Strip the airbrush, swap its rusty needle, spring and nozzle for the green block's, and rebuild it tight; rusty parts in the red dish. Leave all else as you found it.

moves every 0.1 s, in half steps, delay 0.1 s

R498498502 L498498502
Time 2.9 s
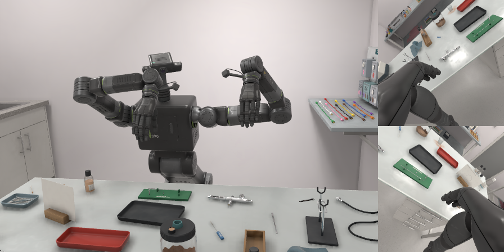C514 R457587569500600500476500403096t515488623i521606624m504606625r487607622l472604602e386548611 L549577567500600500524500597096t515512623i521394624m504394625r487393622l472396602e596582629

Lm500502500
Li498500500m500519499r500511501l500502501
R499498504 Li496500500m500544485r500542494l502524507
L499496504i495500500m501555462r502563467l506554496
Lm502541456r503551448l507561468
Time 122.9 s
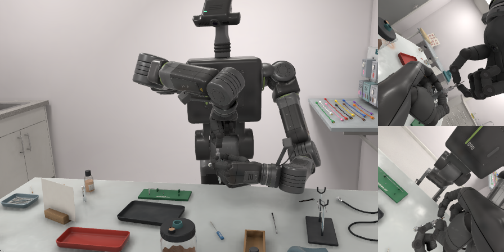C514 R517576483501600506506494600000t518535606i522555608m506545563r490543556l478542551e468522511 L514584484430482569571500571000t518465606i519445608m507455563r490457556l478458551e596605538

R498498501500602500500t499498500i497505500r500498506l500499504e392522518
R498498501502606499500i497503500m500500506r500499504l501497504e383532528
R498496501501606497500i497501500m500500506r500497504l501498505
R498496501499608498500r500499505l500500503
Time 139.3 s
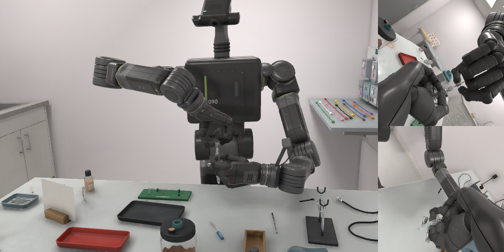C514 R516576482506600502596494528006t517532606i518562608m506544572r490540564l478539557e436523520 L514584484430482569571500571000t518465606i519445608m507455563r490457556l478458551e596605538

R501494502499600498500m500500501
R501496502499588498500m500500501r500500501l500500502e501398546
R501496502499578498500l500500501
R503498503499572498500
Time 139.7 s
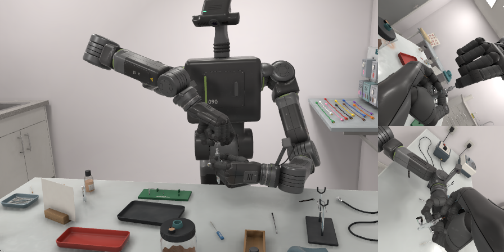C514 R516576482506600497592494462006t517532606i518563608m506543574r490540566l479539559e428508530 L514584484430482569571500571000t518465606i519445608m507455563r490457556l478458551e596605538

R503496503499558498500
R499496503500540500500e589410533
R498496501500528500500e547460516
R498498501502526499500e523482507
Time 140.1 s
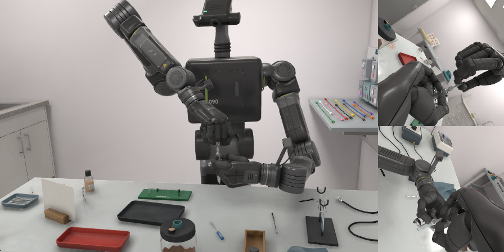C514 R516576482505600495572493431006t517532606i518563608m506543574r490540566l479539560e446483538 L514584484430482569571500571000t518465606i519445608m507455563r490457556l478458551e596605538

R496500502502526499500e509494500
R499498503500526500500
R501496502500524500500e478520490
R501496502500524500500
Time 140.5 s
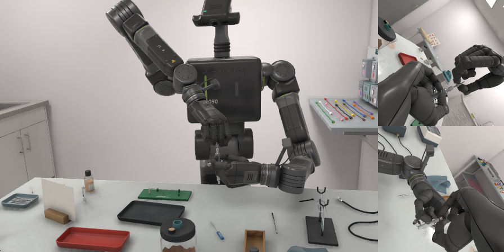C514 R515576482504600495559493420006t517532606i518563608m506543574r490540566l479539560e448481539 L514584483430482569571500571000t518465606i519445608m507455563r490457556l478458551e595605538

R501498502500532500500
R501498502499562498500
R500500504499590498500e525526463
R500498504500604500500e551522458
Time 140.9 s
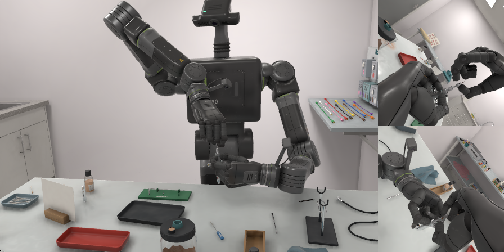C514 R515576482503600494528493404006t517532606i518563608m506543574r490540566l479539560e447484537 L514584484430482569571500571000t518465606i519445608m507455563r490457556l478458551e596605538

R500498504500602500500e572518459
R502498505500588500500e562524462
R502498505502564499500e538534463
R500500504503536501500
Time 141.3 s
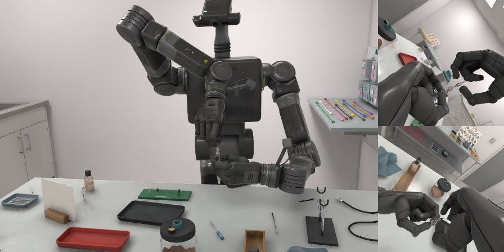C514 R515576482499600493463493407006t517532606i518563608m506543574r490540566l479539560e457489528 L514584484430482569571500571000t518465606i519445608m507455563r490457556l478458551e596605538

R497500503
hold
hold
hold
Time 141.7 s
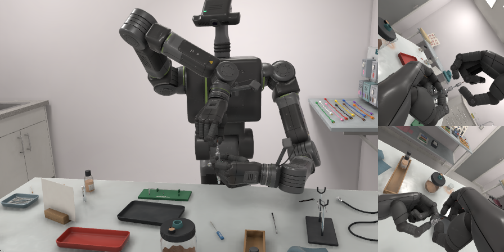C514 R515576482498600494454494411006t517532606i518563608m506543574r490540566l479539560e460491526 L514584484430482569571500571000t518465606i519445608m507455563r490457556l478458551e596605538

hold
R501498502499498503500t500505500i500495500e498510495
R502496504499496507500e498514490
R502498504498492505500i500495500
R501496502499488503500i500495500e484512494
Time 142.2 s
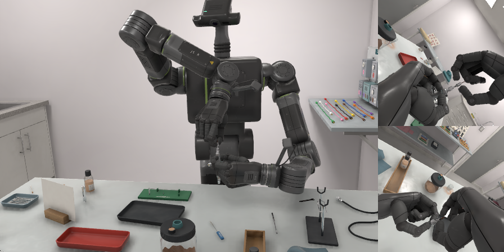C514 R515576482496600494456493411001t517535606i518559608m506543574r490540566l479539560e460493525 L514584484430482569571500571000t518465606i519445608m507455563r490457556l478458551e596605538

R499498503500478500500i500495500
R499498503500466500500t500501500i501495500
R500498500502450499500t500502500i501495500
R500498500503436501500t500500499i500498499
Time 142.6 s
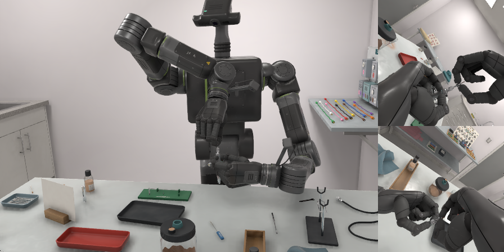C514 R515576482496600493470492405000t517537607i519555608m506543574r490540566l479539560e455495524 L514584484430482569571500571000t518465606i519445608m507455563r490457556l478458551e596605538

R501498502503428501500t501502497i501497497m500500498r500500498l500501498e424516521
R501500502500428500500t501504496i501496496m500500497r500500497l501500497
R501498502500428500500m500500497l501500497e434520523
R501498502502428499500t500505498i500495497m500500497r500500497l501501498
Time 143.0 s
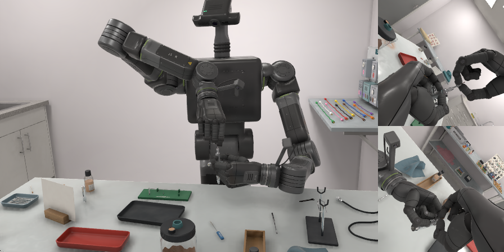C514 R516576482499600493518493402000t518537605i519554608m506544572r490541564l479539558e440498528 L514584484430482569571500571000t518465606i519445608m507455563r490457556l478458551e596605538

R501498502503428501500m500500497r500500497l501500498
R503498501503426501500m500500497l500500498
R503498501501430502500t501505498m500500497r500500497l500500498
R503498501500434500500e469554494
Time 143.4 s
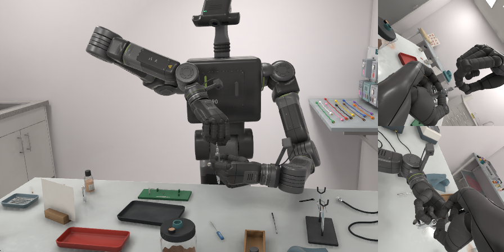C514 R516576482501600495564495424000t517537606i519554608m506544569r490540561l479540555e430503532 L514584484430482569571500571000t518465606i519445608m507455563r490457556l478458551e596605538

R503498501500434500500m500500497r500501497l500501498e468590482
R501498502502428499500
R502498504502426499500m500500497l500501498
R504498505500426500500m500501498r499501498
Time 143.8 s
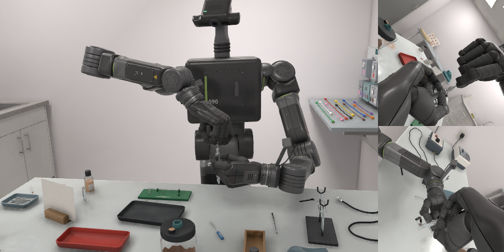C514 R516576482503600497593496462000t518537606i519554608m506544565r491541558l479540553e425518529 L514584484430482569570500571000t518465606i519445608m507455563r490457556l478458551e596605538

R504498505501426502500
R504498505501424502500
R504498505501426502500e552526464
R503498503501426502500
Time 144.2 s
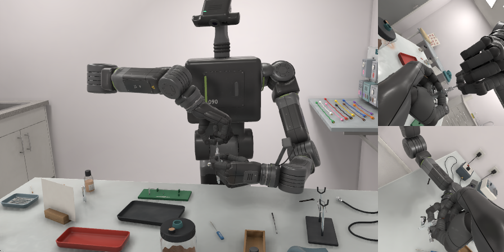C514 R516576482504600500599496514000t518537606i519554608m506545563r490542556l478541551e430529522 L514584484430482569571500571000t518465606i519445608m507455563r490457556l478458551e596605538

R503498503501426502500
R504498505503426501500e574510465
R502498505503428501500
R500498504501428502500e575496476
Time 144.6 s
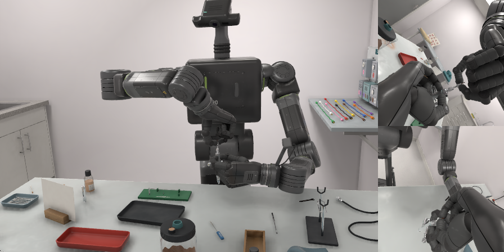C514 R517576483503600503578496562000t518537606i519554608m506545563r490542556l478541551e443532515 L514584484430482569571500571000t518465606i519445608m507455563r490457556l478458551e596605538

R500502504501426502500e577490481
R500498504501426502500
R500498504501428502500
R500498504499428503500e569480493
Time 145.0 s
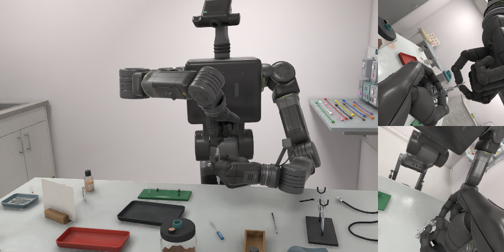C514 R517576483501600505537495593000t518537606i519554608m506545563r490542556l478541551e458531511 L514584484430482569571500571000t518465606i519445608m507455563r490457556l478458551e596606538

R500500504499436503500e564452500
R497498503499448503500e554442504
R497498503501466502500e538458507
hold
